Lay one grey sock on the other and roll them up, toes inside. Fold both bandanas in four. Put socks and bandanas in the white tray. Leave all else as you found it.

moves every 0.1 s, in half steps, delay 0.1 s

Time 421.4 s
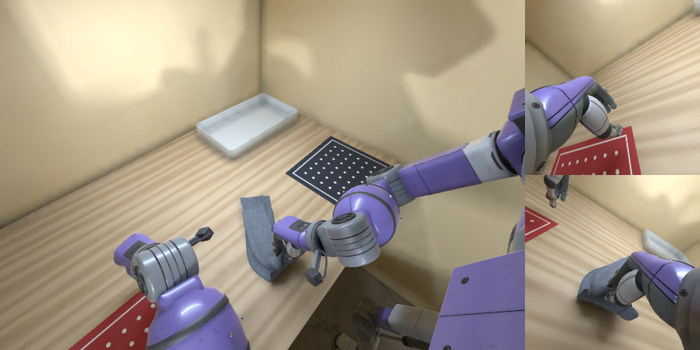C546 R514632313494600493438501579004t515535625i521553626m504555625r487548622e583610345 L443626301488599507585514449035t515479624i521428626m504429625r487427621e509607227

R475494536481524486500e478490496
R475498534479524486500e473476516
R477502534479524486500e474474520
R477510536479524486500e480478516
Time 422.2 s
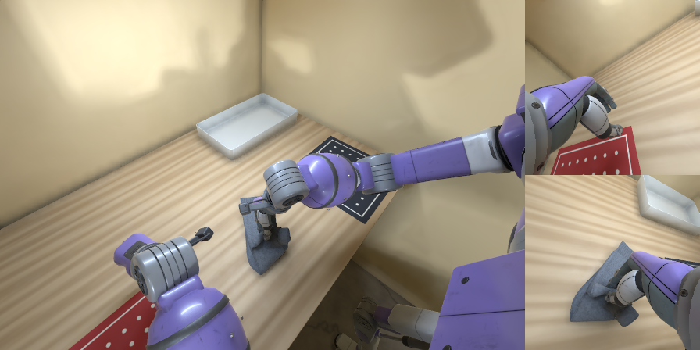C546 R503635327508592462475538589003t514535625i521553626m504555625r487548622e574602350 L443626301488599507585514449035t515479624i521428626m504429625r487427621e509607227

R479522532481522488500e485476515
R488512519489512493500
Rm500493497
R500500500t502516494i499492496m500497498r500504500
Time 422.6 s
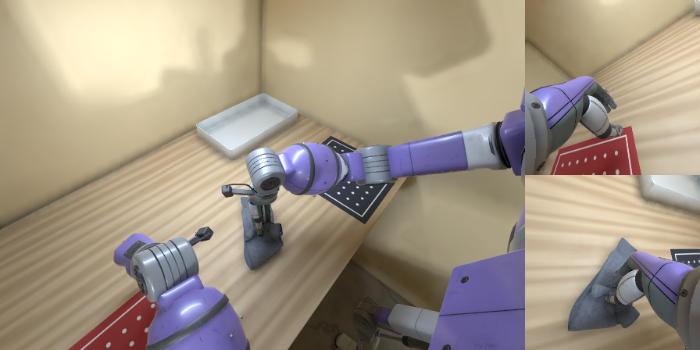C546 R501638331509588453486548587003t514535625i521553626m504555625r487548622e571598352 L443626301488599507585514449035t515479624i521428626m504429625r487427621e509607227

Rt501503498i500506500m500505499r500510500
Rt501494499i500511499m500510500r500515501
Rt501492500i500511499m500509500r501509499
Rt501491500i500509499m500506500r500508499
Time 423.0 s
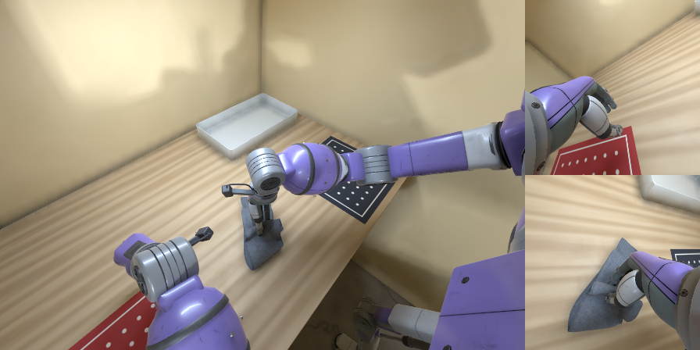C546 R501638331509588453486548587017t515531624i521562625m504564625r488561622e571598352 L443626301488599507585514449035t515479624i521428626m504429625r487427621e509607227

Rt500497500i500504500m500502500
Ri500500501
Ri500499500
Rt500504500m500499500r500496500
R500498502t501506499i500499499
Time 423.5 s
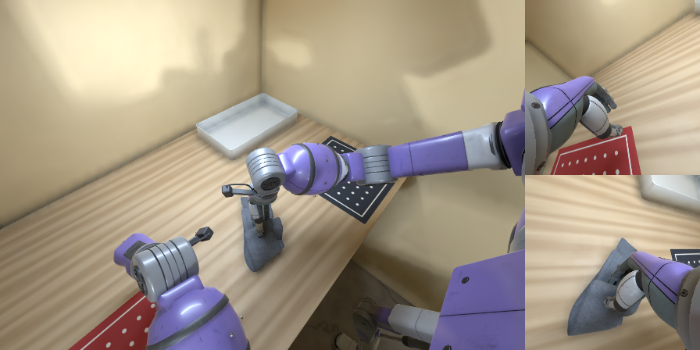C546 R501638331509588453486548587023t515528624i521566625m504566625r487565621e571598352 L443626301488599507585514449035t515479624i521428626m504429625r487427621e509607227

R497490514t500501500i500502500m500502500r500501501e499488516
R496480526502500500500t500492500i500507500m500508500r500510501e498482524
R499470516508492505500t500486501i500511501m500511500r500514500e498484518
R500460496515480507500t500488500
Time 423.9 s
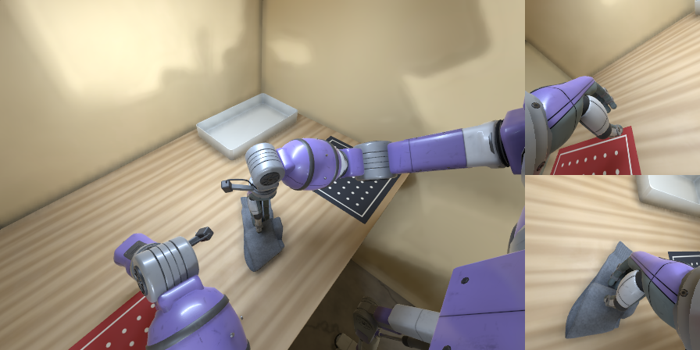C546 R500635335509589454485546587029t515526624i521570625m504570625r487569622e571596356 L443626301488599507585514449035t515479624i521428626m504429625r487427621e509607227

R502462480521476510500t500493500r500506499
R504470472523476512500r500502500
R507482470525480512500
R509492471527482512500
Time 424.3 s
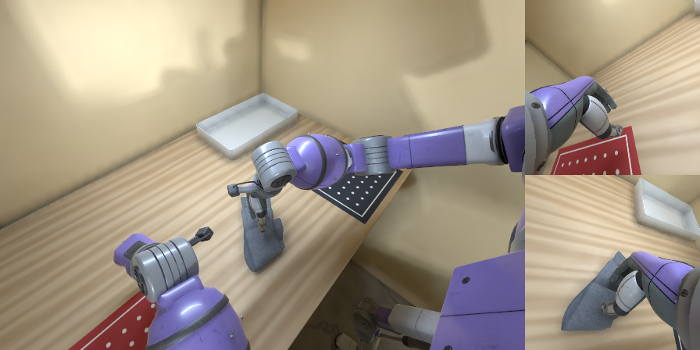C546 R501628331508595471466530589044t515517624i521576626m504576625r487577622e570594356 L443626301488599507585514449035t515479624i521428626m504429625r487427621e509607227

R509500469527484514500
R509504467529484517500
R509504467529484515500
R511504465527484514500
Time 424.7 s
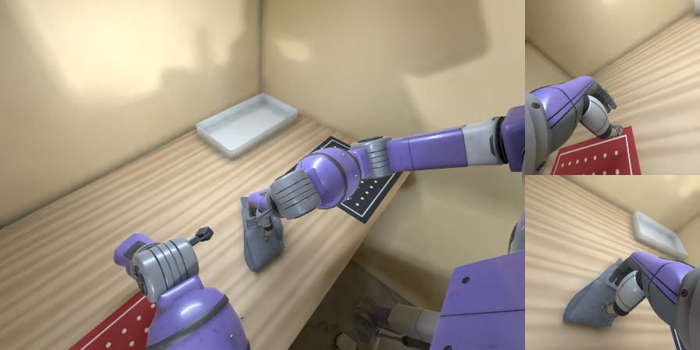C546 R502628325499600492453506588045t515517624i521576626m504576625r487577622e570595355 L443626301488599507585514449035t515479624i521428626m504429625r487427621e509607227

R511506467527484514500e491498493
R511508467529484515500e489496491
R509506467529484517500e493504483
R509506467527484514500e513536465
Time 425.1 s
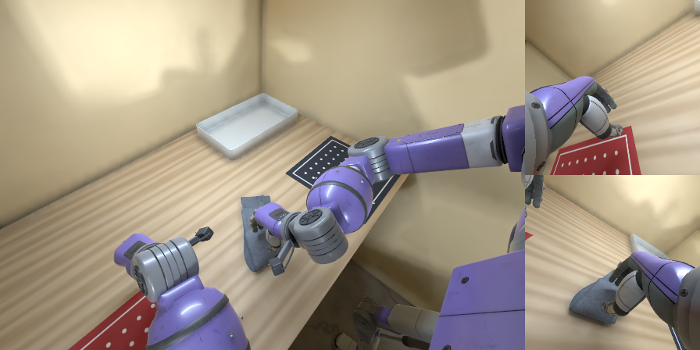C546 R504629318486598513444481580045t515517624i521576626m504576625r487577622e568595352 L443626301488599507585514449035t515479624i521428626m504429625r487427621e509607227

R511510469527486512500e524548460
R510508473525488512500e517532469
R506504482515490509500e507514485
R503502494
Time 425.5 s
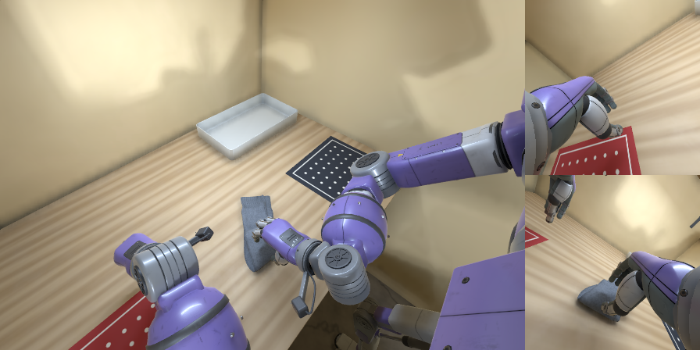C546 R506631312475592529439461569045t515517624i521576626m504576625r487577622e572602346 L443626301488599507585514449035t515479624i521428626m504429625r487427621e509607227

R502502500500500500500
hold
R500502500
R502516500500504500500e511514489
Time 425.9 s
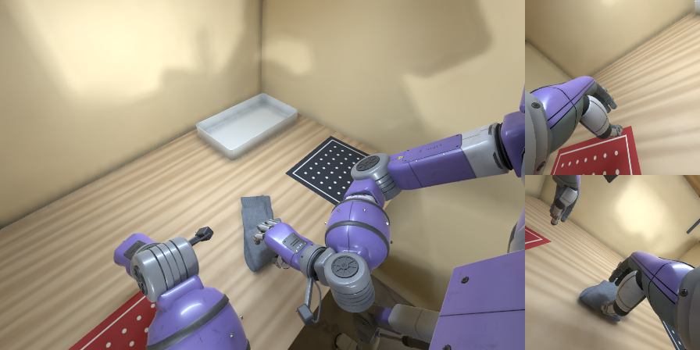C546 R506631312474592530438460568045t515517624i521576626m504576625r487577622e572603346 L443626301488599507585514449035t515479624i521428626m504429625r487427621e509607227

R504530500502508502500e524528478
R504532502502506502500e528532476
R500530504500504502500e528526480
R497530506e523520486
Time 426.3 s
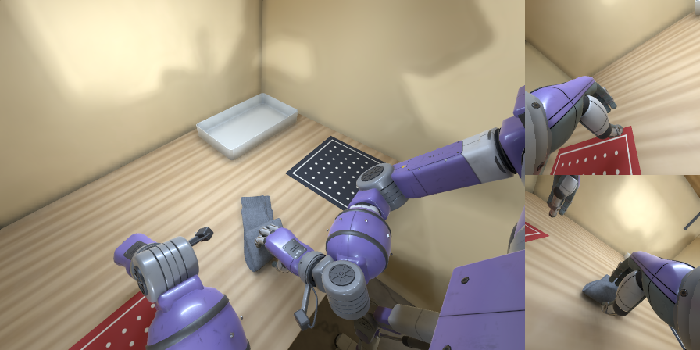C546 R507637313474591531442459571045t515517624i521576626m504576625r487577622e578609341 L443626301488599507585514449035t515479624i521428626m504429625r487427621e509607227

R497524506e517514489
R498514504
R500504502500500500500t500503500i500496499m500497500r500497500
R500504502t500505500i500494499m500495500r500495500
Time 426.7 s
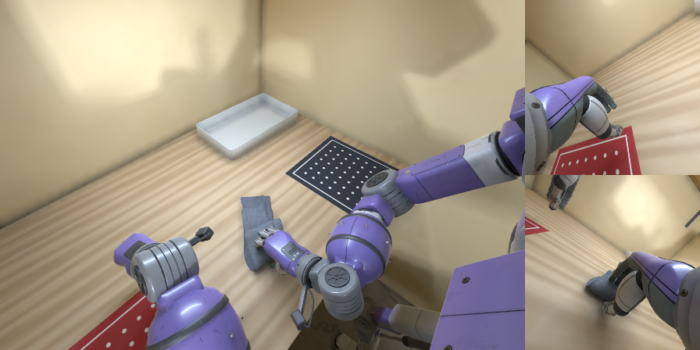C546 R506640313474591531442459571043t515518624i521575626m504576625r487577622e580610340 L443626301488599507585514449035t515479624i521428626m504429625r487427621e509607227

R500506500m500495500r500495500e509508491
Rt500503500i500496500m500495500r500495500e513512487
R500504500t500502500i500496500m500495500r500495500
R498504502t500502500m500495500r500495500e511508491
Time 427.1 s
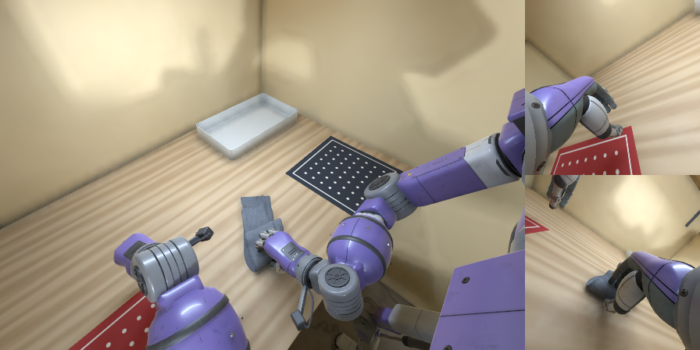C546 R506641313474591531442460571031t515524624i521569625m504569625r487570622e582612339 L443626301488599507585514449035t515479624i521428626m504429625r487427621e509607227

R498504502t500502501i500496500m500495500r500495500e513510487
R500506500t500502501m500495500r500495500e511510489
Rt500502501i500496501m500495500r500495500e509508491
R500506502t500503500i500496500m500495500r500494500
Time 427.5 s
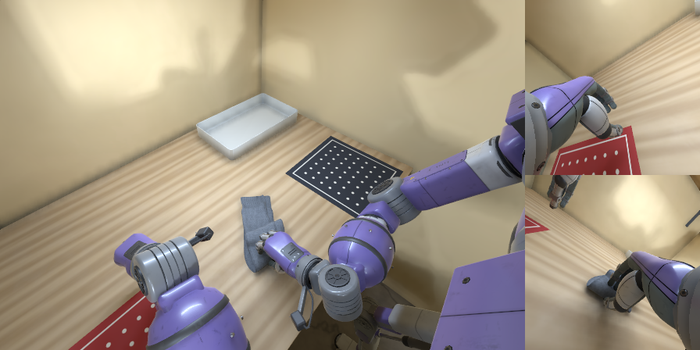C546 R506641313474591531442459571022t515527624i521565625m504564625r487564622e584613337 L443626301488599507585514449035t515479624i521428626m504429625r487427621e509607227

R500506502t500504500i500495500m500495500r500494500
R500508502t500504500i500494500m500495500r500494500
Ri500495500m500495500r500494500
R500506502t500503501i500494500m500494500r500494500
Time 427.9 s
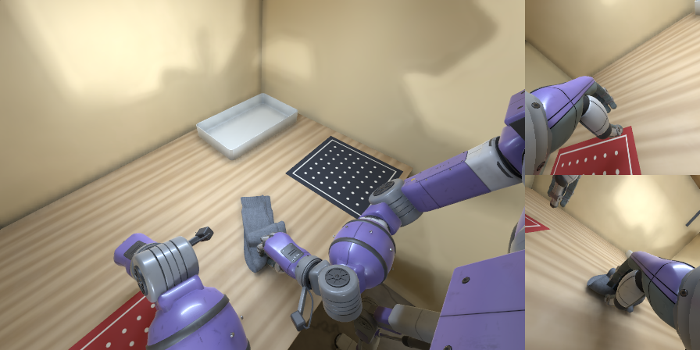C546 R506642313474591531442459571010t515533624i521559626m504557626r487556622e585614336 L443626301488599507585514449035t515479624i521428626m504429625r487427621e509607227

Ri500494500m500494500r500494500
R500508502t500504500i500493499m500493499r500494499
Rt500505500i500492499m500492499r500495499
Rt500501499i500492498m500497498
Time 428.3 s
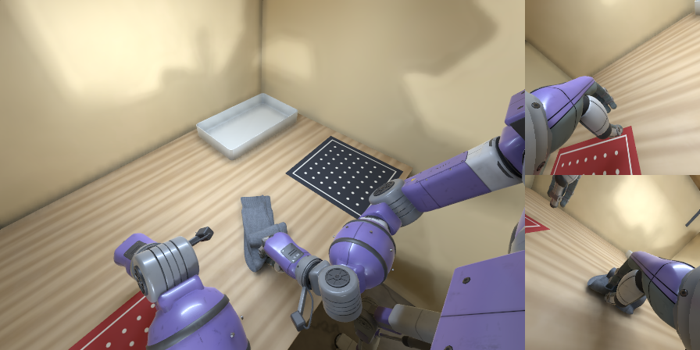C546 R506642313474591531442459571005t515535625i522555626m504554627r487550622e585614336 L443626301488599507585514449035t515479624i521428626m504429625r487427621e509607227

Rt500502499m500496498
Rt501511497i499492497m500493497
Rt502518494i498489495m501490496
Rt502524492i498486494m501489495
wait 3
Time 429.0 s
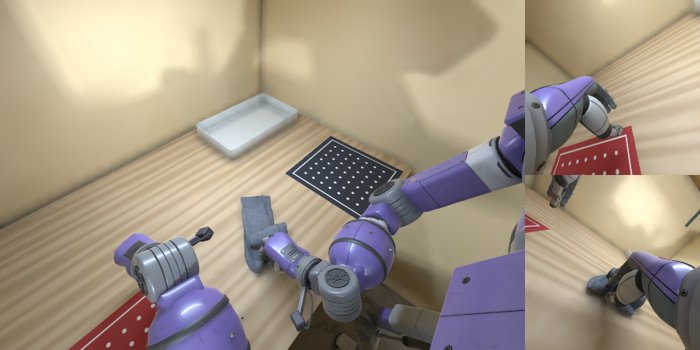C546 R506642313474591532442459571002t515537625i523553626m504554627r487548621e585614336 L443626301488599507585514449035t515479624i521428626m504429625r487427621e509607227

hold
R497484510489508493500
R494460522477516488500
R489452531473520488500e477486506
R489456537473520488500e468476521
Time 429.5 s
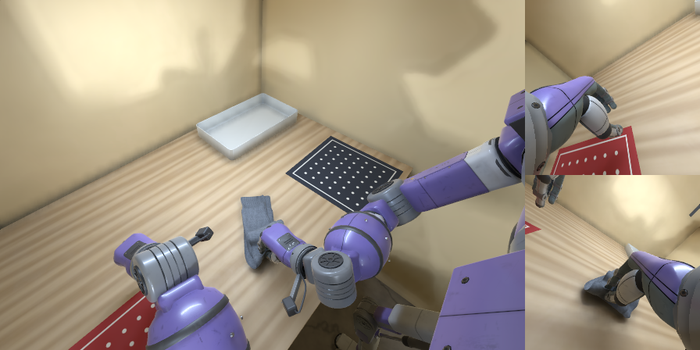C546 R505636317483596521447473581002t515536625i523552626m503554627r487548621e582613336 L443626301488599507585514449035t515479624i521428626m504429625r487427621e509607227

R488462545471520487500e472476524
R485472553471520487500e478478524
R485482559471520487500e482480520
R484488563473520488500e487488511
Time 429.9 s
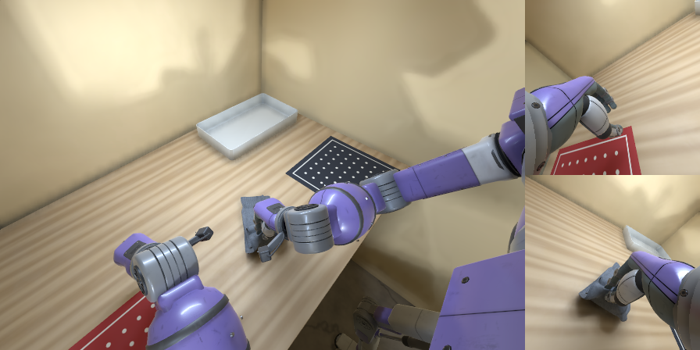C546 R503630328494600501459497591002t515536625i523551626m503553627r487547621e576608341 L443626301488599507585514449035t515479624i521428626m504429625r487427621e509607227

R487500561473520488500e488486517
R487514557473520488500t503523491e487478531
R485522557475518490500e489478529
R487526555477516490500e492480525
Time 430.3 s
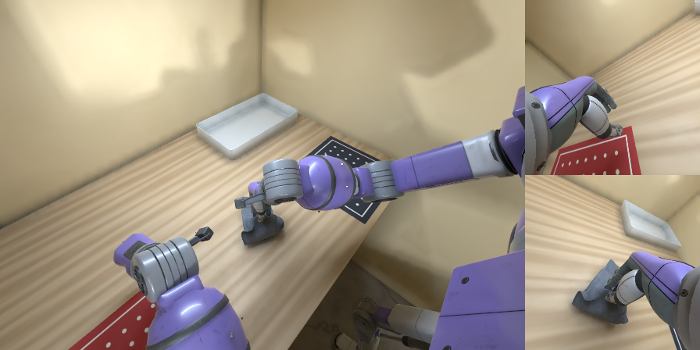C546 R500632340503598480474519595002t514536625i523551626m504553627r487547621e574604346 L443626301488599507585514449035t515479624i521428626m504429625r487427621e509607227

R489528551477516490500e491478529
R490526547481516492500e491476529
R493516530488510495500e494484518
hold
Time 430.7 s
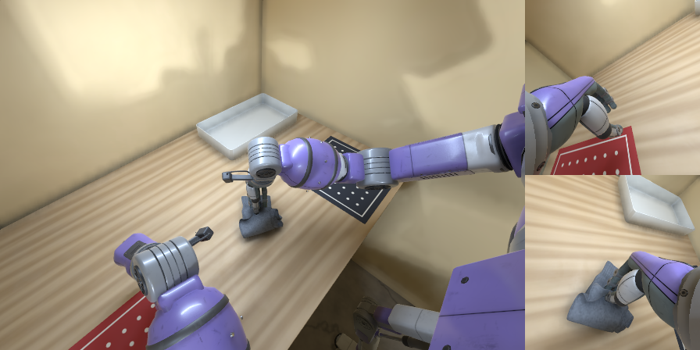C546 R498637349506594466485534593001t514536625i523551626m504553627r487547621e572599351 L443626301488599507585514449035t515479624i521428626m504429625r487427621e509607227

Rt502516494i497494497m501495496r500504501
Rt501503498i499506500m500505498r500508500
Rt501493500i499515501m500512500r500518501
Rt501491500i499513500m500511499r500514500
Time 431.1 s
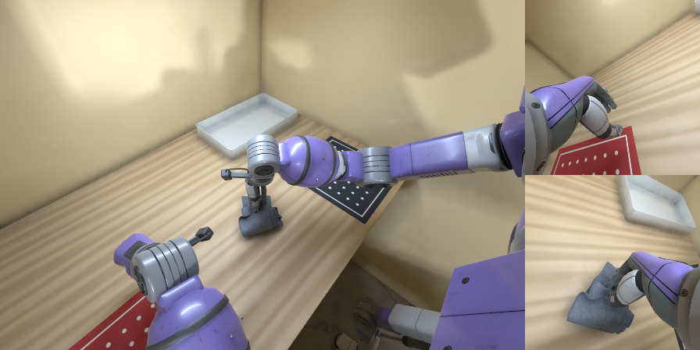C546 R498637348506594466485534593008t515536624i522558626m504559626r487557622e572599351 L443626301488599507585514449035t515479624i521428626m504429625r487427621e509607227

Rt500491500i499509499
Rt500496500i499502499
Rt500499500
Ri500499500
Rt500501500m500499500
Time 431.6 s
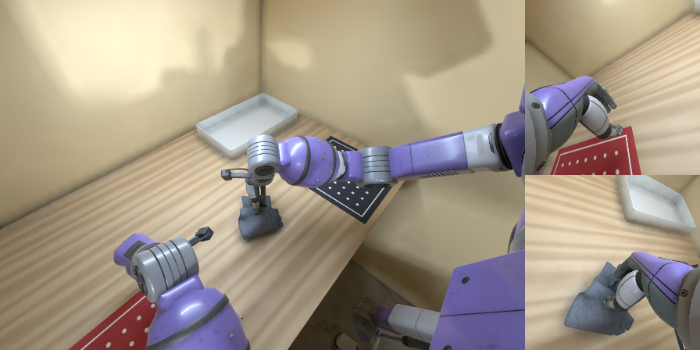C546 R498637348506594466485534593023t515528624i521565625m504566625r487565622e572599351 L443626301488599507585514449035t515479624i521428626m504429625r487427621e509607227

R500500502t500497500i500503500m500503500r500504500
R497490514t500491500i500509500m500509500r500510500e499488516
R496478526t500489500i500511500m500511500r500511500e497474532
R499462512508500503500e493468534
R501452488518500504500e489466529
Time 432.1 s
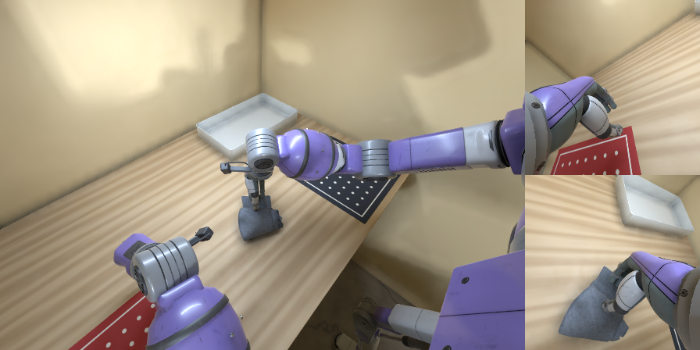C546 R497632352505595469485532594044t515518624i521576625m504576625r487576622e571595357 L443626302488599507585514449035t515479624i521428626m504429625r487427621e509607227

R505460466526500504500t500499500e485474515
R506474456532500505500e482480502
R507492446534500505500e471460505
R507502442536498503500e455432510
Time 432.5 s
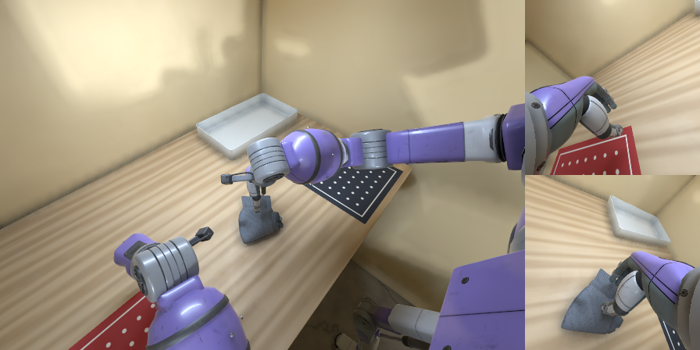C546 R498626343501600491484509598046t515517624i521577625m504577625r487577622e567588359 L443626301488599507585514449035t515479624i521428626m504429625r487427621e509607227

R509508445536500503500e442416499
R509510443536500505500e434414476
R509508445534500505500e432418452
R511510445534500503500e434428430
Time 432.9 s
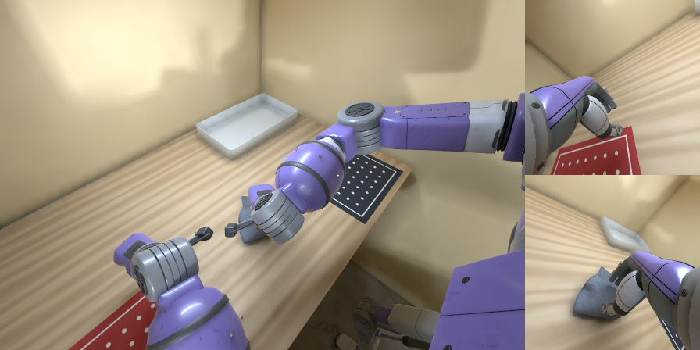C546 R500628332497598519484481597046t515517624i521577625m504577625r487577622e553570354 L443626301488599507585514449035t515479624i521428626m504429625r487427621e509607227

R509510447536500503500e440442410
R508508453532500505500e452458405
R504502472520500504500e475476440
hold
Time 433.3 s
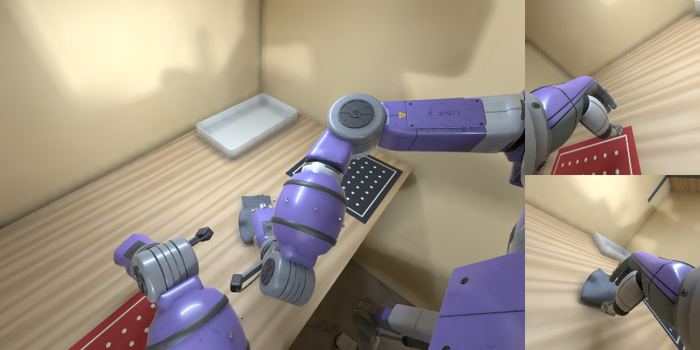C546 R502629323493591540485459590046t515517624i521577625m504577625r487577622e543561336 L443626301488599507585514449035t515479624i521428626m504429625r487427621e509607227

hold
hold
R501518510498488500500e508508521
R500532524498474500500e517518540
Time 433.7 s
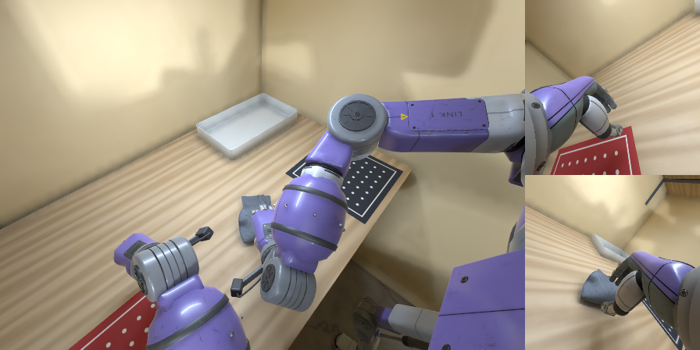C546 R502631324492591540482459589046t515517624i521577625m504577625r487577622e544561338 L443626301488599507585514449035t515479624i521428626m504429625r487427621e509607227

R501538530498472500500e520524544
R500538526498478500500e521528538
R498534518500486500500e518534526
R497530512e517536514
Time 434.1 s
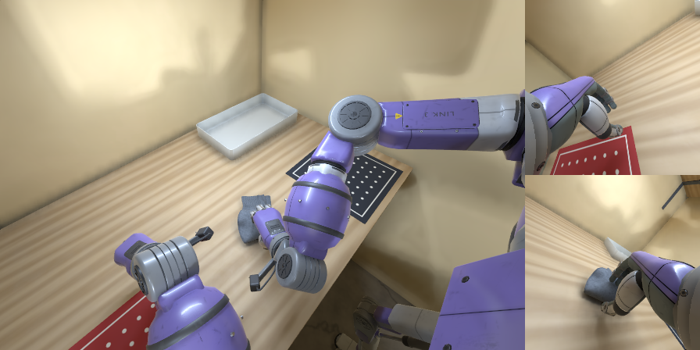C546 R501639330486592537467460585046t515517624i521577625m504577625r487577622e548567346 L443626301488599507585514449035t515479624i521428626m504429625r487427621e509607227

R497518506e510524505
Rt500503500i500498500m500498500r500497500
R500506502t500505500i500496500m500495500r500495500
Ri500495500r500495500e506512503
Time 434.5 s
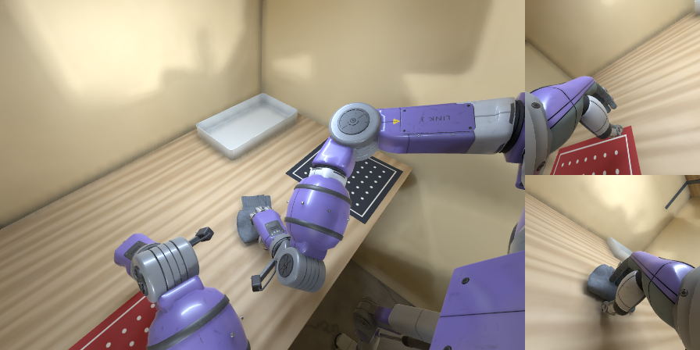C546 R501641330485592537467460585040t515520624i521575625m504575625r487575622e549570347 L443626301488599507585514449035t515479624i521428626m504429625r487427621e509607227

R500506502t500503500i500496500m500496500r501495500
R502506500t500503500i500496500m500496500r501494500e508516503
R500506500i500496500m500496500r500494500e510518503
Rt500502500i500496500m500496500r500494500e510518503
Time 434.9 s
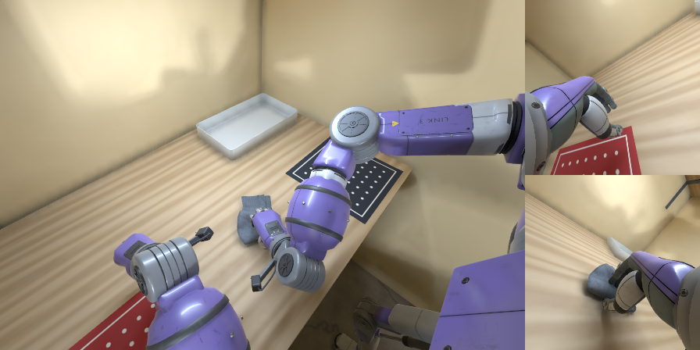C546 R501641330486592537467460585030t515525624i521570625m504570625r488568622e551573347 L443626301488599507585514449035t515479624i521428626m504429625r487427621e509607227

R500506502t500502500i500496500m500495500r500494500
Rt500503500i500496500r500494500e506514501
R502508500t500502501i500496500m500495500r500494499
Rt500502501i500495500m500495500r500493499e508518501
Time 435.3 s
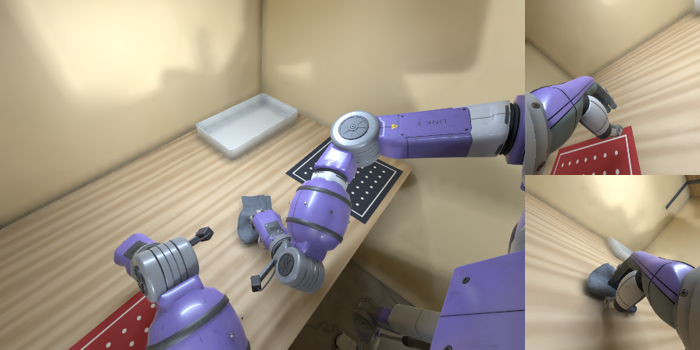C546 R501641330485591538467460585023t515528624i521565625m504567625r487563622e552576348 L443626301488599507585514449035t515479624i521428626m504429625r487427621e509607227

R500508500t500503501i500495500m500495500r500493499
R500510500t500504500i500495500m500494500e510518501
Rt500505500i500494500m500494500r500494499e510520501
R502510500t500505500i500494500m501499500r500494499
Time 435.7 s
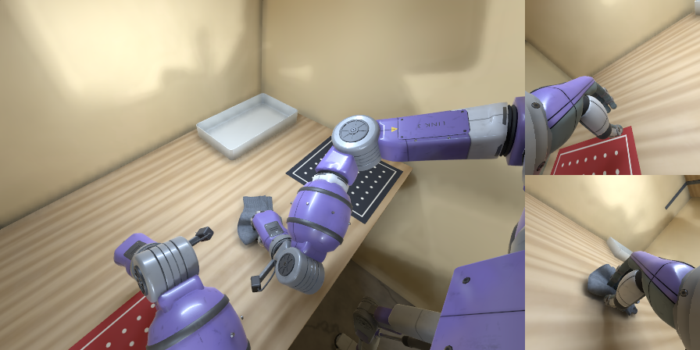C546 R501642330485591538467459585016t515531625i521561626m503564626r487559622e553578348 L443626301488599507585514449035t515479624i521428626m504429625r487427621e509607227

R502512498t500506499i500492499r500493499e508516499
Rt500507499i500491499r501499499e510518499
Rt500504499i500495498r501497499
Rt501510497i499491497m500496499r501496498
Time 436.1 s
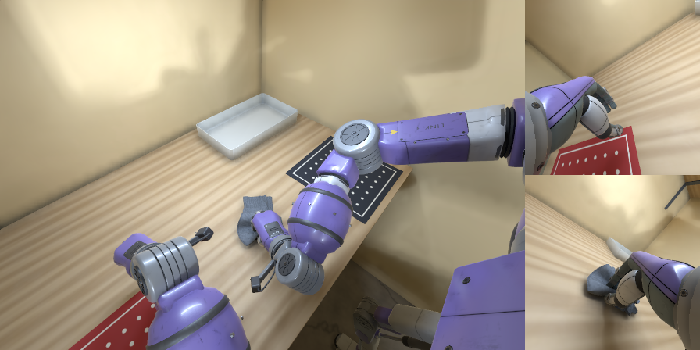C546 R501642330485591538467459585013t515533625i521559627m504564626r487558623e555581348 L443626301488599507585514449035t515479624i521428626m504429625r487427621e509607227

R502512500t502518494i499487495m500493498
Rt502523492i499484494m500492497r501495498
Rt502521492i499484494
hold
hold
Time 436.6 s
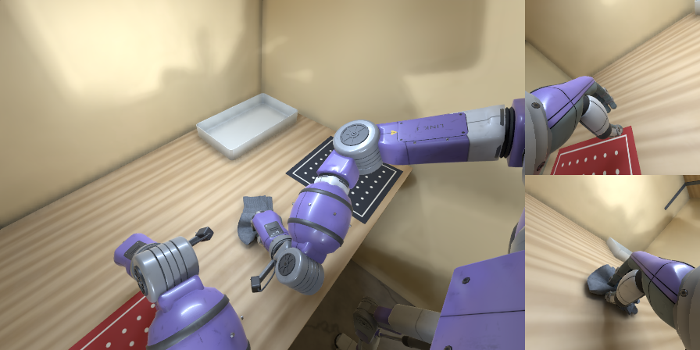C546 R501642331485591539467459585008t515537624i522558627m504562625r488557622e555581348 L443626301488599507585514449035t515479624i521428626m504429625r487427621e509607227

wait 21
R499486510484504495500e516502525
R498460526471508491500e520484550
R494450544467510491500e521468562
R491452555465512491500m500496499e525466562
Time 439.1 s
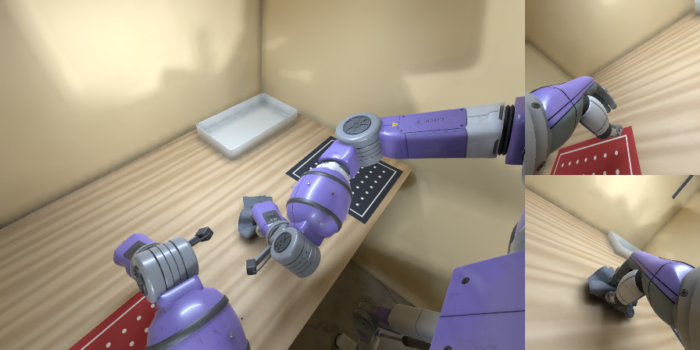C546 R500635335491597524469475592006t515537624i521557626m504560624r488555622e558578357 L443626301488599507585514449035t515479624i521428626m504429625r487427621e509607227

R488464565465512491500e533472561
R485476575464510493500e535476557
R487494573466510493500
R490504569471510491500t502520492
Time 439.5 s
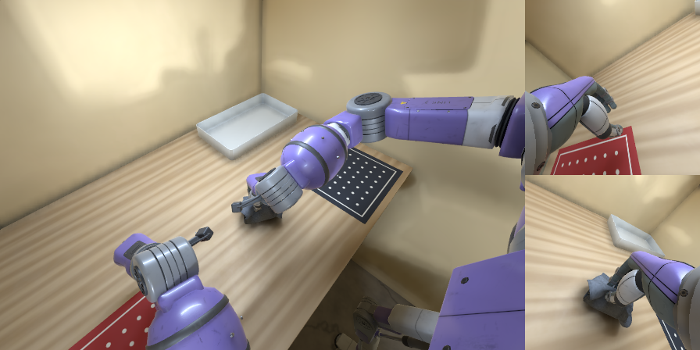C546 R498630349499600498477502597006t515537624i521557626m504559624r488555621e566573369 L443626301488599507585514449035t515479624i521428626m504429625r487427621e509607227

R491516559475508492500i499485494
R491524555476506494500
R491526553476506496500
R494524548478508496500
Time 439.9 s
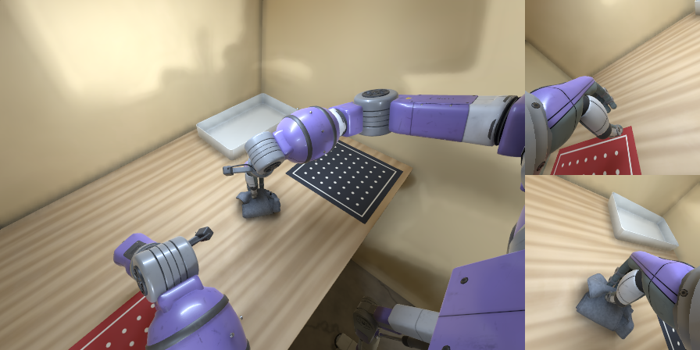C546 R496634361504598478482522596006t515537624i522556626m504559624r488555621e570574373 L443626301488599507585514449035t515479624i521428626m504429625r487427621e509607227

R498516528488504497500
Ri498486495
Rt502514495i498491496m500499499r500501500
Rt501501498i499501498m500503500r500507500
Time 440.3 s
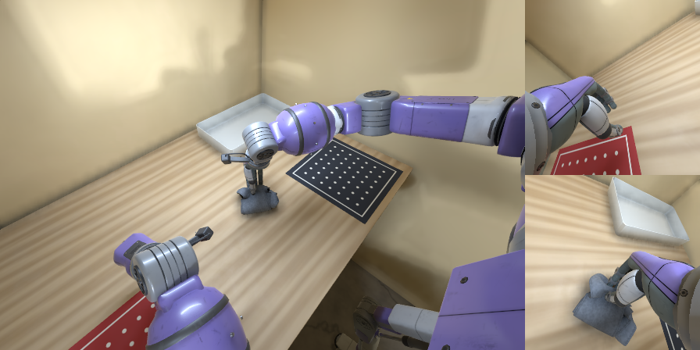C546 R495636365505596473484527595006t515537624i522556626m504559624r488555621e570574373 L443626301488599507585514449035t515479624i521428626m504429625r487427621e509607227

Rt500493500i499508499m500506501r500509500
Rt500491500i500509500m500505501r500509500
Rt500492501i500508501r500505500
Rt500494500i500503500
